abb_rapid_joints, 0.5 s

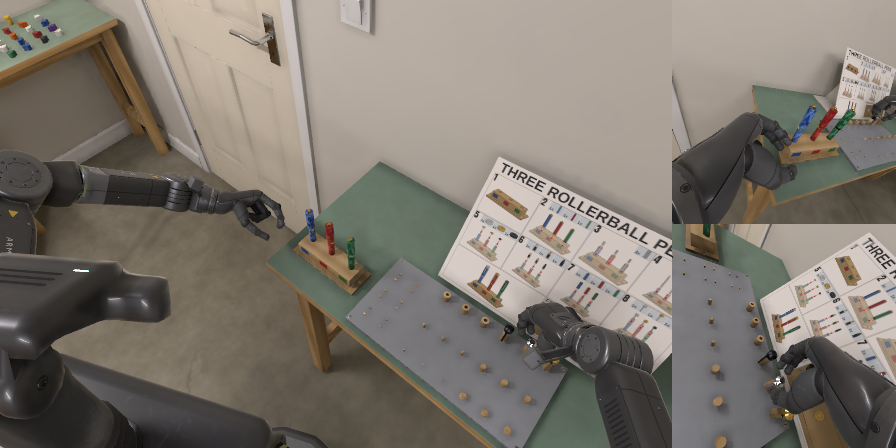R joints 105 92 -114 98 103 -42 -25, 428 -487 55, 0 0 -100, 92 39 0, 30, tips 15 24 125, 24 70 126, 6 70 125, -10 40 66, -22 40 59. L joints 108 35 -143 82 36 35 121, 535 90 82, -34 -75 -57, -91 42 -1, 29, tips 15 -25 125, 24 -69 126, 6 -69 126, -10 -40 66, -21 -39 59. Torso joints 244. Base. Camera 17 -259 868, 57 21 -79, 29 -96 -5
T_ROB_R: MoveAbsJ [104.8,92.1,-113.7,97.8,103.0,-41.5,-25.2], vmax, fine, tool0;
T_ROB_R: g_MoveTo 30.2;
T_ROB_R: Set_thumb [15.0,24.4,124.6];
T_ROB_R: Set_index [23.8,69.7,125.9];
T_ROB_R: Set_middle [5.9,69.6,125.4];
T_ROB_R: Set_ring [-9.9,40.4,66.2];
T_ROB_R: Set_little [-21.5,39.5,59.2];
T_ROB_L: MoveAbsJ [108.1,34.5,-143.3,82.1,36.0,34.8,120.7], vmax, fine, tool0;
T_ROB_L: g_MoveTo 29.5;
T_ROB_L: Set_thumb [14.5,-24.7,124.7];
T_ROB_L: Set_index [23.7,-69.3,125.7];
T_ROB_L: Set_middle [6.3,-69.1,125.7];
T_ROB_L: Set_ring [-10.0,-40.5,65.8];
T_ROB_L: Set_little [-21.2,-39.0,59.5];
Set_torso [243.6];
Set_base [0.0,0.0,0.0];

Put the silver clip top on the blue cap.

T_ROB_R: g_MoveTo 10.9;
T_ROB_R: Set_thumb [15.1,34.4,124.7];
T_ROB_R: Set_index [23.9,56.5,126.0];
T_ROB_R: Set_middle [5.8,60.4,125.5];
T_ROB_R: Set_ring [-9.9,40.5,66.3];
T_ROB_R: Set_little [-21.3,39.5,58.6];
T_ROB_L: g_MoveTo 30.0;
T_ROB_L: Set_thumb [14.7,-24.7,124.7];
T_ROB_L: Set_index [23.3,-68.9,125.7];
T_ROB_L: Set_middle [6.2,-69.0,125.7];
T_ROB_L: Set_ring [-10.1,-40.9,65.6];
T_ROB_L: Set_little [-21.4,-39.5,59.1];
Set_base [-0.1,-0.1,0.0];
